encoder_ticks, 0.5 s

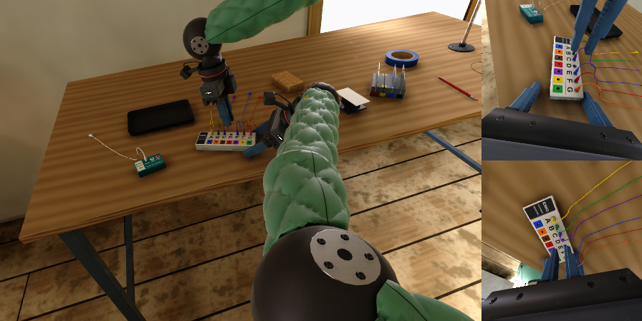R joints -53 141 30 79 129 -76 11, 865 -477 74, -17 -1 -98, 8 -100 0, 13. L joints 94 -21 -104 67 48 -82 101, 796 -468 16, 77 4 -64, 7 -100 1, 80. Torso joints 449. Camera 582 124 500, 30 -69 -65, -94 -33 -8
1443,3649,2392,2943,3513,1187,2173,13,3112,1808,870,2809,2589,1116,3194,80,449

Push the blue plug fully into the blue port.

1442,3649,2392,2942,3513,1187,2172,13,3112,1808,869,2809,2593,1107,3190,62,449
